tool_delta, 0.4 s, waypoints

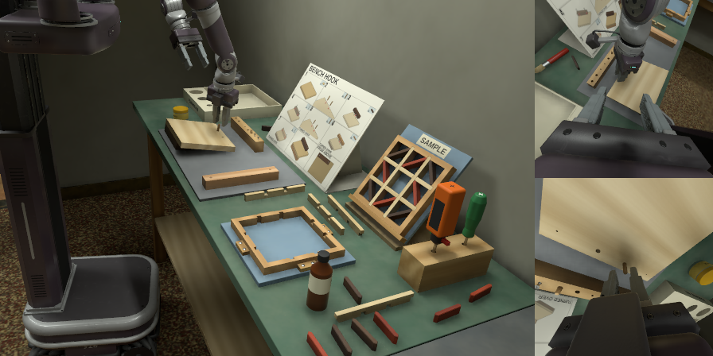R -125 568 1525, -8 98 18, -91 -14 38, 23. L -216 399 1608, 45 75 -49, -73 -1 -69, 60. Base. Camera 637, 3 45 89, 100 -6 0

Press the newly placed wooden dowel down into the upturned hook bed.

R504488509501504500500 L500501500500500500500 B500500500
